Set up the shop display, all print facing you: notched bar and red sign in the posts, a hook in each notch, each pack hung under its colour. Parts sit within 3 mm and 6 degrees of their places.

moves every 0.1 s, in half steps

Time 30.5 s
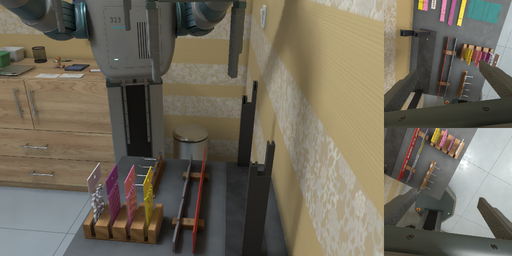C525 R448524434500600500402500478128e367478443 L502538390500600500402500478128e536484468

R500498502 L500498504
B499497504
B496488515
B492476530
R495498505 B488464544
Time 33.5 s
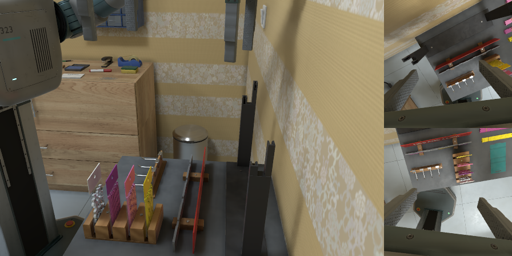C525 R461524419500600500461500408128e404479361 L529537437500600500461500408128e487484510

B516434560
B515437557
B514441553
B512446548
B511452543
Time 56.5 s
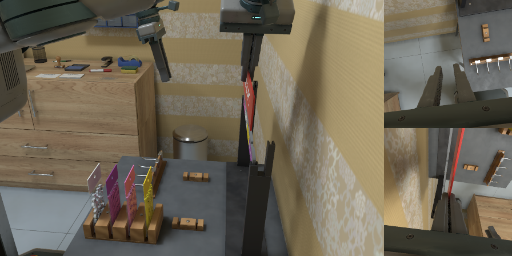C525 R533546421503590543401499511002e457501348 L482569494525597497489500401024e443492577

R569508491
R545522492
R523530493
R505524495
hold
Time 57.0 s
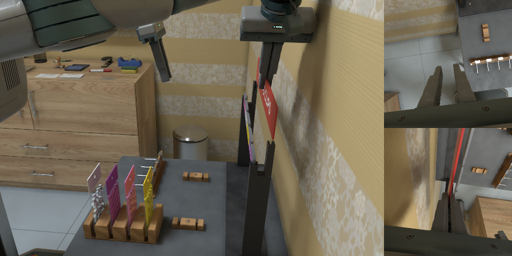C525 R541551420504590543401500511002e461504356 L482569494525597497489500401024e443492577

hold
hold
R498498498
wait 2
R496498499
R494500501
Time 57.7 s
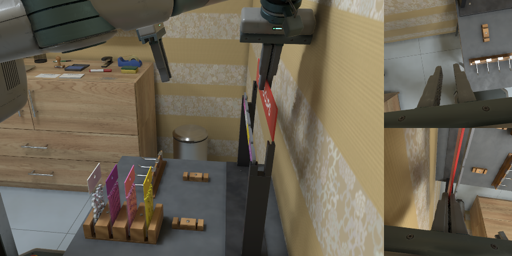C525 R541551420504590543401500511002e461504356 L482569494525597497489500401024e443492577

R494504501500500498500
R494508501
R496512499
R496512499
R496514497
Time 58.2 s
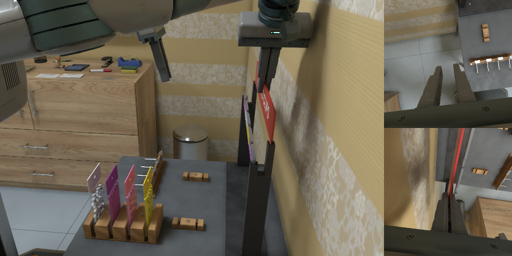C525 R541553421505590542401500511002e461505355 L482569494525597497489500401024e443492577

R496512499
R496512499
R498512498
R498512498
R498512498
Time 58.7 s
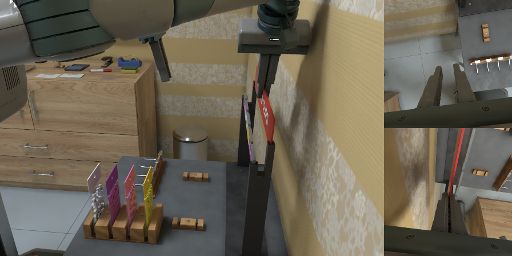C525 R541556421505590542401500511002e461507354 L482569494525597497489500401024e443492577

R496510499
hold
hold
hold
hold
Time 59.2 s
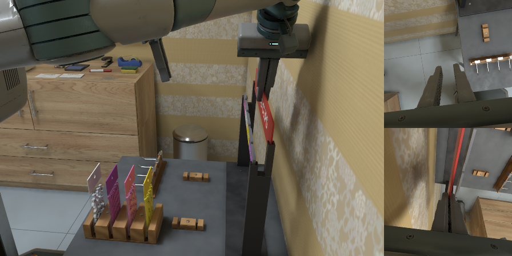C525 R541558421505590543401500511002e461508353 L482569494525597497489500401024e443492577

R498498498498500500518
hold
hold
R496498499500500500500
hold
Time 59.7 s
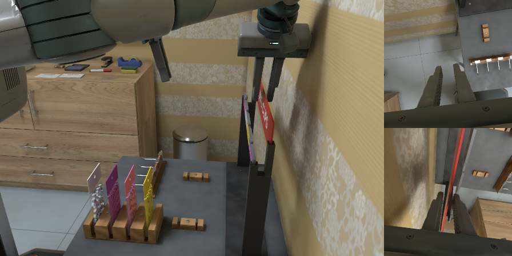C525 R541558421505591542401500511020e462508354 L482569494525597497489500401024e443492577

hold
hold
hold
hold
R498478498 L494508485
R496458499 L490520465
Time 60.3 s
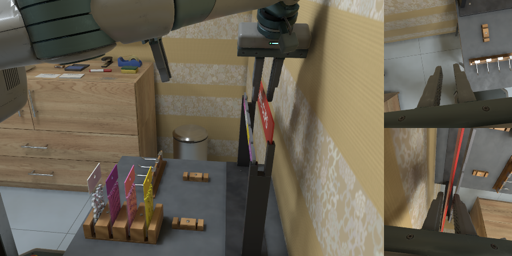C525 R541557421505591542401500511020e461507354 L482570494525597497489500401024e443492577

R492436499 L484538435
R482428498 L479554412
R454440500 L475566394e588500394
R423462497 L472570389e590506380
R393484483496500500500e456472407 L472570387e587514374
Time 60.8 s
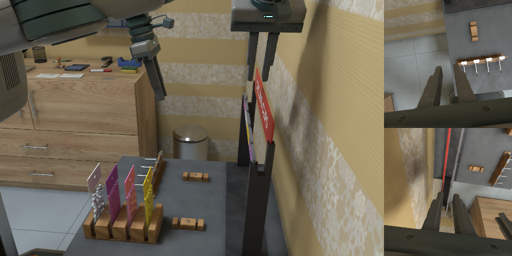C525 R535546421505591542401500511020e459501351 L479581477525597498489501401024e457492559

R380498458494500501500e449476393 L472570387e583524369
R385512430488500501500 L472570387
R396524406486500504500 L472572387
R410532390482500504500 L472572387
R417536383482500504500 L474574388
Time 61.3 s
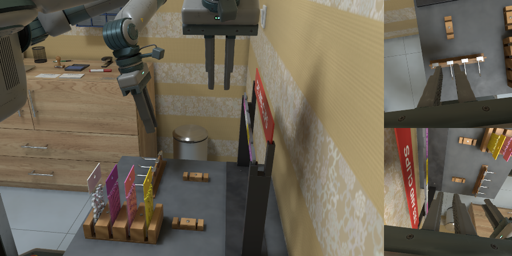C525 R513548407505594534401501512020e446497328 L473596453525597498489501401024e473498531

R419536381480500504500 L475574392e542558366
R419534381480498504500e436504421 L475576398e533560373
R417534383480498504500e434504425 L478580420
R417534383480500502500e433506428 L483582446
R419534385480500502500e431512430 L490576471
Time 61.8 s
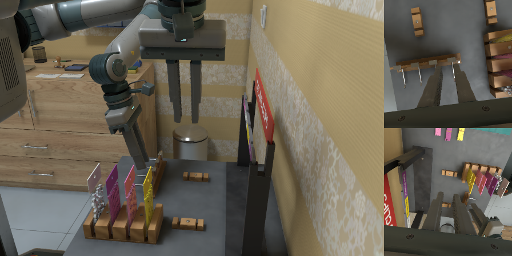C525 R497556382503598522401501511020e432498311 L469613434525597498489501401024e480510506

R420532387480500502500e431514434 L495562489
R420532387480500504500e430518438 L498540498
R419532385480500504500e426520439
R419532385480500504500e424526441
R424530389480500502500e425524447
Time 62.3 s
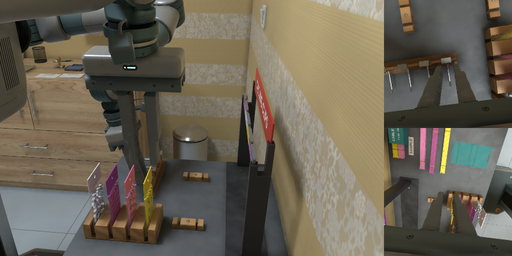C525 R481563358502600508401501511020e416501296 L469621432525597498489500401024e481517503

R434526407484500504500e439520459
R451518431488500503500
R471510461492500503500
R486504484
hold
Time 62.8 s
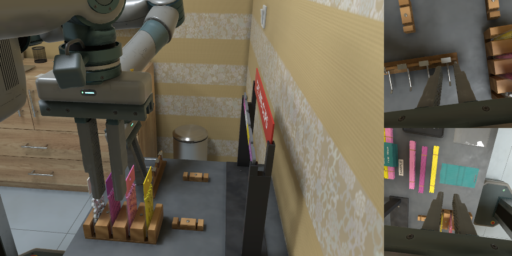C525 R471567344500600501401500511020e406504290 L468621432525597498489500401024e481517503

hold
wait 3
R499498504 L499498504
R499498506
hold
hold
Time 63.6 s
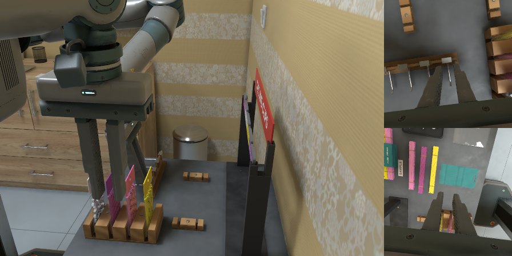C525 R471567344500600500401500511020e406504290 L469621433525597497489500401024e481517504

hold
hold
L498512502
L498524502
L498534502
L500532502
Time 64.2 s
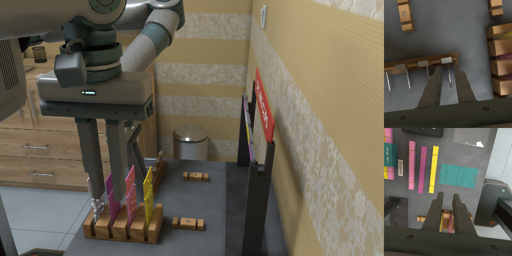C525 R471567344500600500401500511020e406504290 L469624433525597498489500401024e482520503

L498522502
R496496502 L498512502
hold
hold
hold
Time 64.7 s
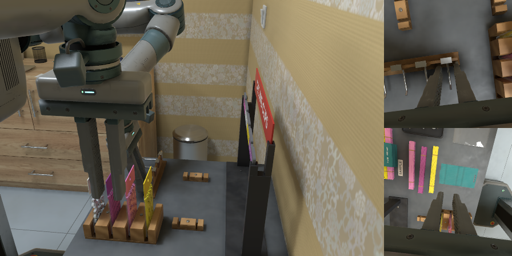C525 R471567344500600500401500511020e406504290 L469627433525597497489500401024e482523503

R498498502 L498498502500500498476
hold
hold
L498498500
hold
hold
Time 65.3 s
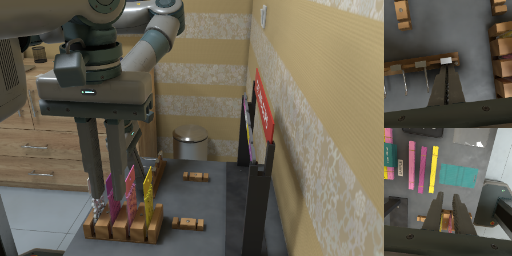C525 R471567344500600500401500511020e406504290 L469627433526596498489500401003e482523503

L498482502
L498462502
L498432502e496446513
L500410500e492428515
L511390489e487416512
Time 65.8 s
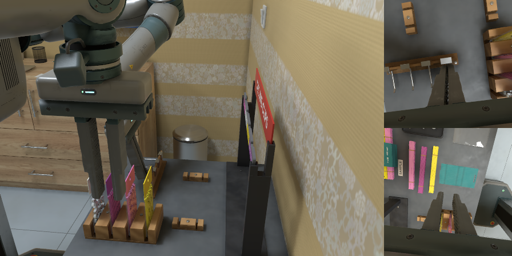C525 R471567344500600500401500511020e406504290 L469616432526596497489500401003e481516504

L523382477e482410504
L541384459
L555394443
L568408429
L577416422
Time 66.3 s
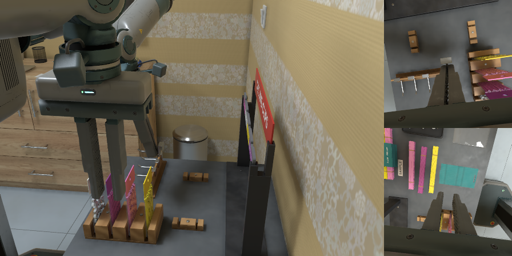C525 R471567344500600500401500511020e406504290 L479595422526597498489501401003e478500502

L581422420
L581424420
L581424418e490484439
L581424418e488486433
L582424417e487490425
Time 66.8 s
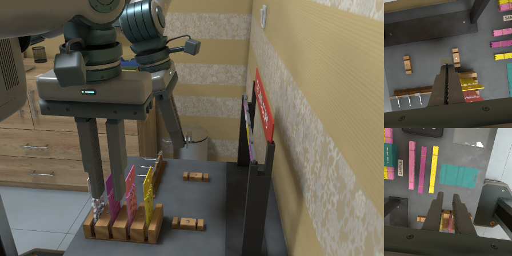C525 R471567344500600500401500511020e406504290 L496579404525597498489501401003e476496491

L585426419e484496421
L590438426e486508419
L593452438498500498500e488518419
L593478456e491530431
L587498473
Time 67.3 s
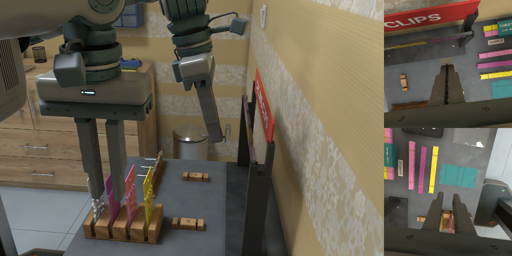C525 R471567344500600500401500511020e406504290 L515569390525597498489500401003e473497475

L571514487
L550520496
L528518501
hold
hold
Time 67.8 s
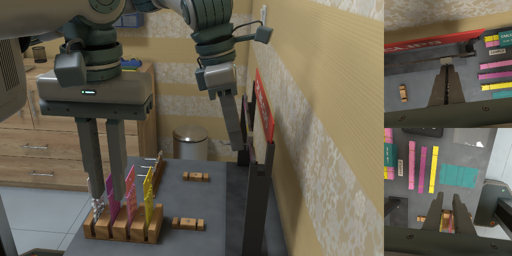C525 R471567344500600500401500511020e406504290 L524572389526597497489500401003e473502470

hold
hold
L499500504
L502502504
L504506503
L506508503500498500500
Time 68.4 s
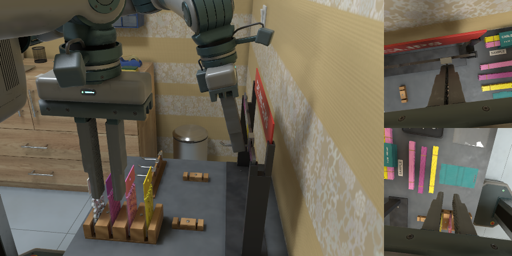C525 R471567344500600500401500511020e406504290 L525573389526597497489500401003e473503470

L506510503
L504510503
L500510504
L498512502
L499512504
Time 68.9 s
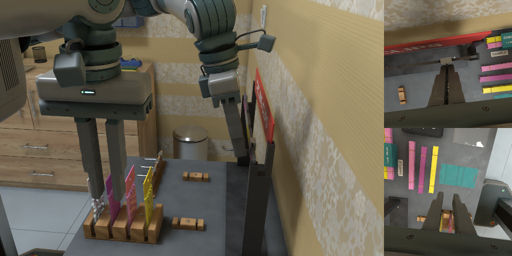C525 R471567344500600500401500511020e406504290 L526576389526597497489500401003e473505469

L498514502
L498512502
L496512502
hold
hold
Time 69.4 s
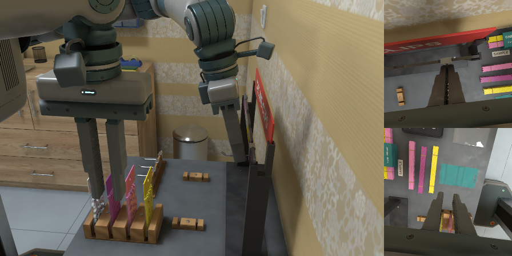C525 R471567344500600500401500511020e406504290 L526579389526597497490500401003e474507469

hold
L496498502500500500521
hold
hold
L499498504
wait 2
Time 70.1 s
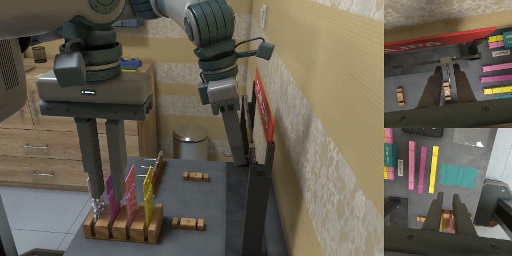C525 R471567344500600500401500511020e406504290 L525579389526597498490500401024e474507469

L498498502
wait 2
L482484504
L465472508
L446470521e500462530
L432482537
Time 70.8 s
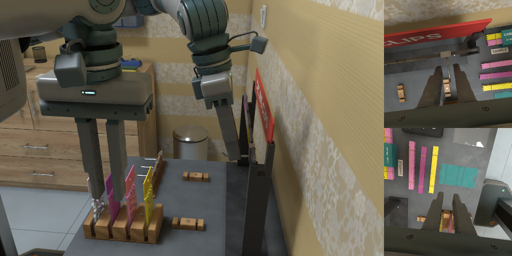C525 R471567344500600500401500511020e406504290 L521576390526597497489500401024e474503472

L425510560
L417536579
L415556591
L411562598
L410566600e512508583
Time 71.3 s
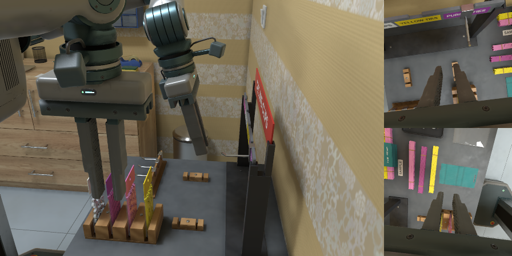C525 R471567344500600500401500511020e406504290 L505583405527596497489500401024e477499490

L410566600e508506582
L412566600
L411564598
L411566598
L411566598
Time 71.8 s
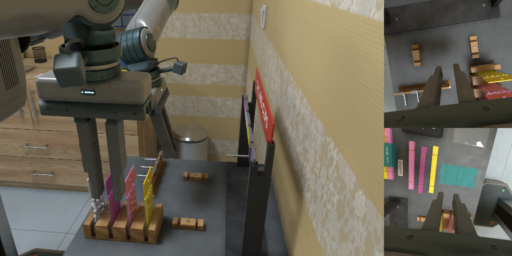C525 R471567344500600500401500511020e406504290 L487596425527596497489500401024e478501506

L412566600
L415568595
L429576577e507546537
L447582557
L468578532
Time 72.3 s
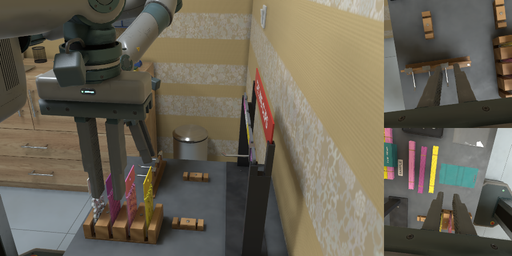C525 R471567344500600500401500511020e406505290 L472612442526596497489500401024e479510516

L484568516
L493544507
L497522504
hold
hold
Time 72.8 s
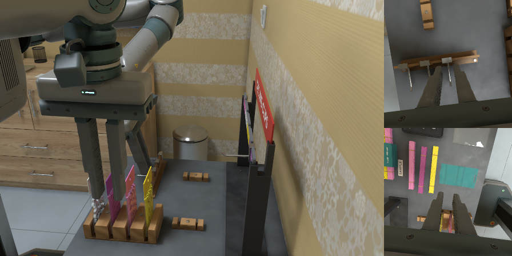C525 R471567344500600500401500511020e406505290 L470621444526597497489500401024e481518516

hold
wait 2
L498512500
L500524500500502502500
L498534500
L500532500
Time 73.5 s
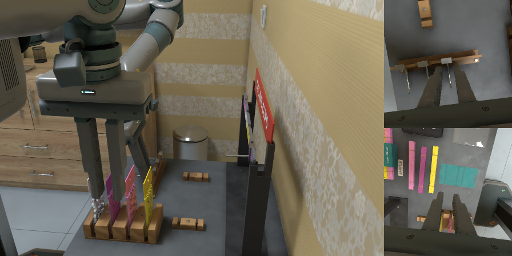C525 R471567344500600500401500511020e406505290 L470625444525597498489501401024e481520516

L498522500
hold
hold
L498500502
L498500502500500498476
hold
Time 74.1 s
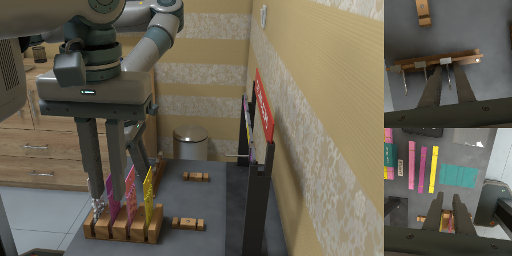C525 R471567344500600500401500511020e406505290 L470627444525597498489500401022e481523515

hold
hold
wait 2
L498482502e498484500
L498464502e496470502
L500436500e495446511
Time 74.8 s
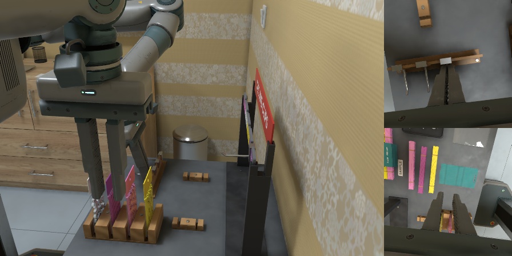C525 R471567344500600500401500511020e406505290 L470625444526597498489501401003e481521515

L502414500e489430511
L509394493e485414512
L520384485500500500500e481410512
L539384471e480414504
L557392459
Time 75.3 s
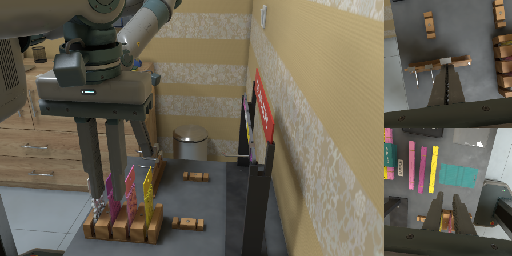C525 R471567344500600500401500511020e406504290 L473605442525597497489500401003e478504517

L572406447
L581414440
L587420437
L589420435
L587422435e496478452
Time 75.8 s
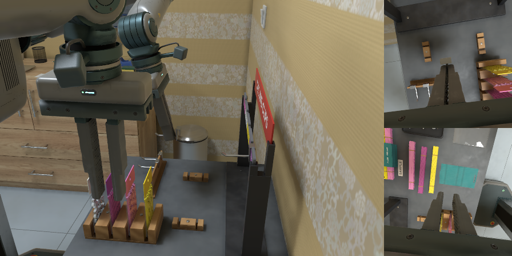C525 R471567344500600500401500511020e406505290 L490587429525597498489501401003e476496512

L587422435e495478446
L589422437
L591426438
L596438444
L597456452
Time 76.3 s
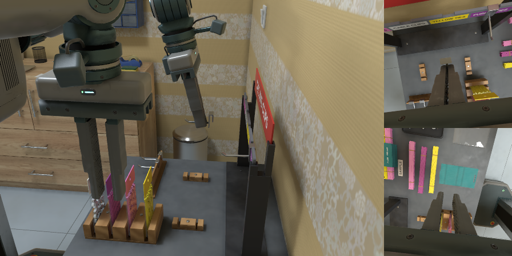C525 R471567344500600500401500511020e406504290 L509572416525597498489501401003e475492500

L593480466
L584500480e506528453
L566514492
L546520496
L526516501
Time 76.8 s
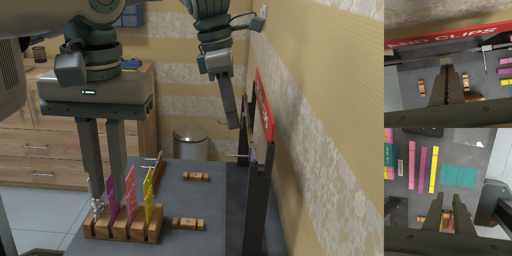C525 R471567344500600500401500511020e406504290 L525571410525597498489500401003e476497491

hold
hold
hold
hold
L498502502
L502506502498498500500
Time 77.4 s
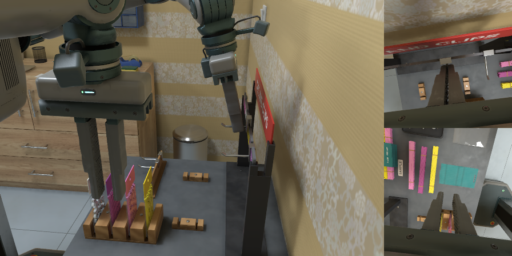C525 R471567344500600500401500511020e406504290 L527573410525597498489500401003e477498490

L504508501
L504510503
L502510504
L500512502
L500512502500500498500
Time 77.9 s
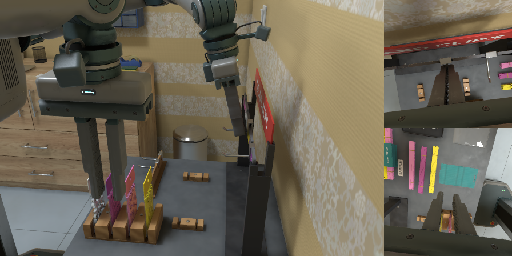C525 R471567344500600500401500511020e406504290 L528575410525597497490500401003e477500490

L500512502
L498512502
L498512502
L498512502
L498510502
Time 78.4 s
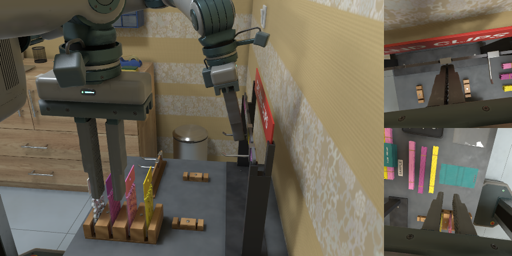C525 R471567344500600500401500511020e406504290 L528578410526597497489500401003e477502490

hold
hold
hold
L498500502500500500521
hold
